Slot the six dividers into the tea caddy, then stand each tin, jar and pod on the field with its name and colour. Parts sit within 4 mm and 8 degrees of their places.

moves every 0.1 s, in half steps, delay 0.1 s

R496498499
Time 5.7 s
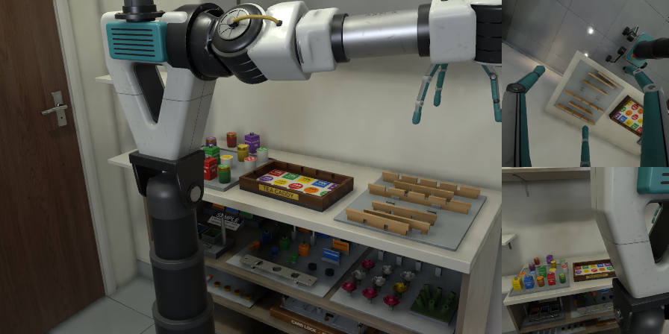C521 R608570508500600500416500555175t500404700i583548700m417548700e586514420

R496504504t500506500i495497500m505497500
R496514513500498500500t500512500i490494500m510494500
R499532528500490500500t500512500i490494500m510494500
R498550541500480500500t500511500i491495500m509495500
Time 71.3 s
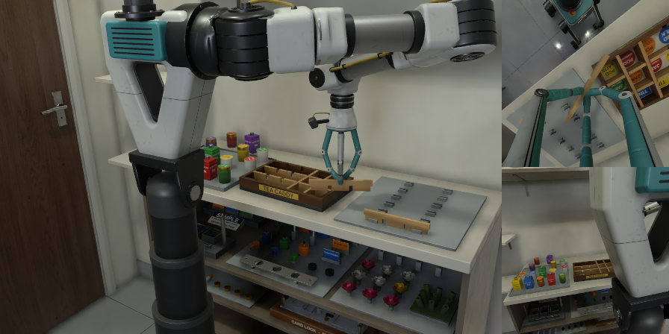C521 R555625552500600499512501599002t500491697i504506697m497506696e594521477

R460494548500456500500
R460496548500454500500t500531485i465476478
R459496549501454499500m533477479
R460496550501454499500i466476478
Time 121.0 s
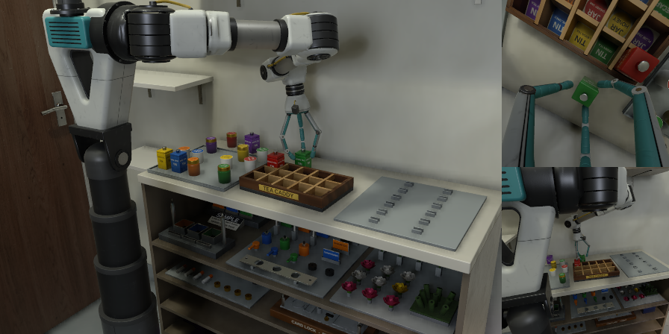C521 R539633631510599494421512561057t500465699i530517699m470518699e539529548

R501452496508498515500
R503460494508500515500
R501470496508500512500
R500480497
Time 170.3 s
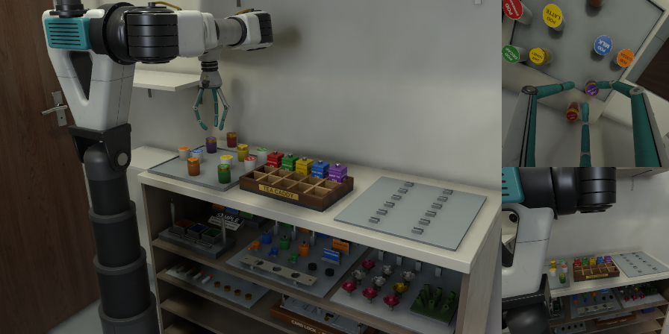C521 R460622680500600500421500561050t500469700i527516700m473516700e497532599

R489532506
R497522500
R499512499
R497504500
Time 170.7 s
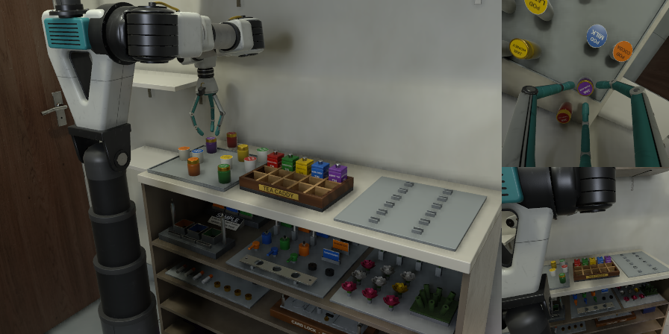C521 R458628682500600500421500561050t500469700i527516700m473516700e496535600

hold
hold
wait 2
R496506499
R496514499499500499500
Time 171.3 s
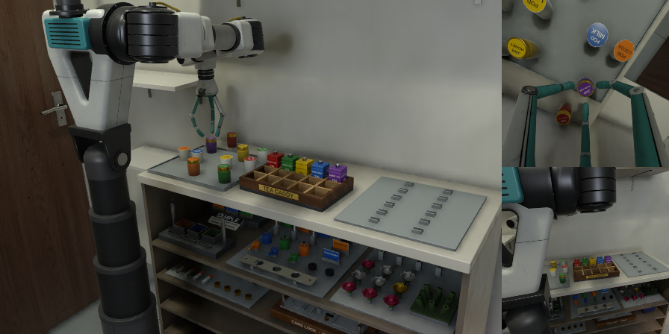C521 R458628682500600500421500561050t500469700i527516700m473516700e495535600

R497522500
R497524500
R499520499
R499514499t500503500i497499500m503498500
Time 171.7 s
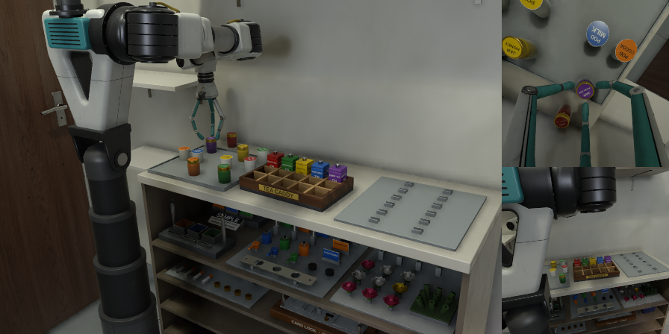C521 R458632682500600499421501561050t500469700i527516700m473516700e494538600

R497508500t500506500i495497500m505497500
R496506499
Rt500506500i496497500m505497500
Rt500501500i499499500m501499500
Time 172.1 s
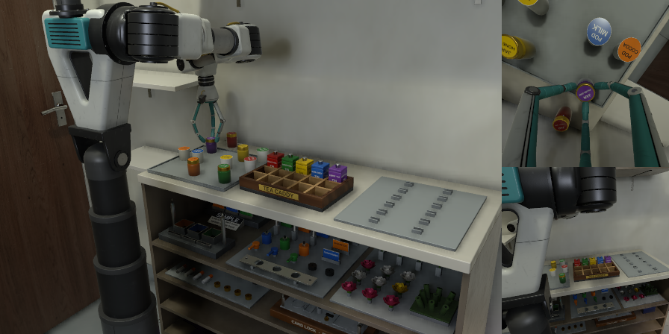C521 R458634682501600500421501561039t500474700i522513700m478513700e493539600

Rt500507498i492495498m508495498
Rt500512496i484491495m515491495
Rt500516495i480489493m520488493
R497496500
R497484500t500509498i487493496m513492496
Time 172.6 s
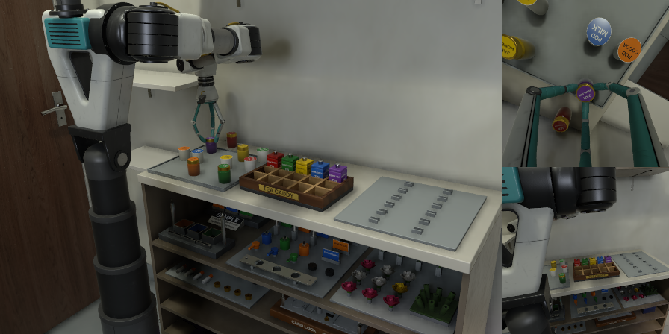C521 R458634682501600500421501561034t500477699i520512699m479512699e493539600

R497468500m514492495e503480500
R499446499e508466500
R501430493e515458498
R516430474t500511497i485492495m515491495
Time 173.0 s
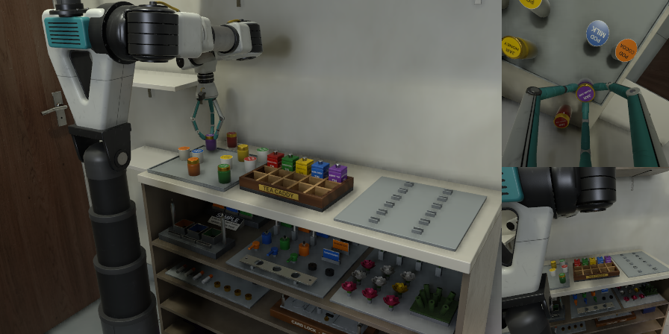C521 R458628682501600500421500561034t500477699i520512699m479512699e495534600

R531440450t500512496i483490494m517490494
R551456422500496500500t500514496i482489493m519489493
R563466403500492500500
R570474391499486501500e601478414
